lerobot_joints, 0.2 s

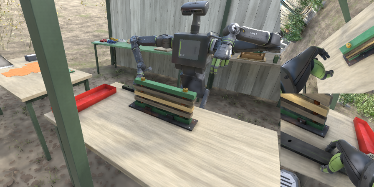R joints 78 83 -124 127 9 -29 98, 343 -277 803, -1 31 -95, 100 -1 -1, 57, tips 16 10 125, 24 82 125, 6 82 125, -10 40 66, -21 39 60. L joints 128 73 -103 127 83 -80 56, 415 276 1121, 0 -1 -100, -100 -2 0, 45, tips 15 -17 124, 24 -77 125, 6 -78 125, -10 -40 66, -21 -39 60. Torso joints 425. Base. Camera 1325 435 1399, -72 -53 -45, -59 81 0
{"right_j1.pos": 77.8, "right_j2.pos": 83.4, "right_j3.pos": -124.5, "right_j4.pos": 127.1, "right_j5.pos": 9.5, "right_j6.pos": -28.6, "right_j7.pos": 98.1, "right_grip.pos": 59, "right_thumb_x.pos": 15.5, "right_thumb_y.pos": 10.3, "right_thumb_z.pos": 124.8, "right_index_x.pos": 24.1, "right_index_y.pos": 81.9, "right_index_z.pos": 125.3, "right_middle_x.pos": 6.4, "right_middle_y.pos": 81.8, "right_middle_z.pos": 125.4, "right_ring_x.pos": -9.7, "right_ring_y.pos": 39.9, "right_ring_z.pos": 65.9, "right_little_x.pos": -21.0, "right_little_y.pos": 39.4, "right_little_z.pos": 59.8, "left_j1.pos": 127.8, "left_j2.pos": 72.6, "left_j3.pos": -102.9, "left_j4.pos": 126.8, "left_j5.pos": 83.0, "left_j6.pos": -80.4, "left_j7.pos": 55.9, "left_grip.pos": 47, "left_thumb_x.pos": 14.9, "left_thumb_y.pos": -16.8, "left_thumb_z.pos": 124.1, "left_index_x.pos": 24.2, "left_index_y.pos": -77.0, "left_index_z.pos": 125.0, "left_middle_x.pos": 6.3, "left_middle_y.pos": -77.5, "left_middle_z.pos": 124.7, "left_ring_x.pos": -9.8, "left_ring_y.pos": -40.4, "left_ring_z.pos": 65.7, "left_little_x.pos": -21.5, "left_little_y.pos": -38.8, "left_little_z.pos": 59.7, "t1.pos": 424.7, "forward.pos": 0.0, "left.pos": 0.0, "turn_left.pos": 0.0}

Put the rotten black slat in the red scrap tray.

{"right_j1.pos": 77.5, "right_j2.pos": 83.2, "right_j3.pos": -124.4, "right_j4.pos": 126.8, "right_j5.pos": 8.7, "right_j6.pos": -28.6, "right_j7.pos": 98.7, "right_grip.pos": 51, "right_thumb_x.pos": 14.5, "right_thumb_y.pos": 12.7, "right_thumb_z.pos": 124.8, "right_index_x.pos": 24.1, "right_index_y.pos": 76.7, "right_index_z.pos": 125.3, "right_middle_x.pos": 6.4, "right_middle_y.pos": 76.6, "right_middle_z.pos": 125.4, "right_ring_x.pos": -9.7, "right_ring_y.pos": 39.8, "right_ring_z.pos": 65.8, "right_little_x.pos": -21.6, "right_little_y.pos": 39.5, "right_little_z.pos": 59.2, "left_j1.pos": 127.8, "left_j2.pos": 72.6, "left_j3.pos": -102.9, "left_j4.pos": 126.8, "left_j5.pos": 83.0, "left_j6.pos": -80.4, "left_j7.pos": 55.9, "left_grip.pos": 47, "left_thumb_x.pos": 14.9, "left_thumb_y.pos": -16.9, "left_thumb_z.pos": 124.2, "left_index_x.pos": 24.2, "left_index_y.pos": -77.3, "left_index_z.pos": 125.0, "left_middle_x.pos": 6.3, "left_middle_y.pos": -77.4, "left_middle_z.pos": 124.7, "left_ring_x.pos": -9.8, "left_ring_y.pos": -40.5, "left_ring_z.pos": 65.7, "left_little_x.pos": -21.3, "left_little_y.pos": -38.7, "left_little_z.pos": 59.7, "t1.pos": 424.8, "forward.pos": -0.1, "left.pos": -0.1, "turn_left.pos": 0.0}
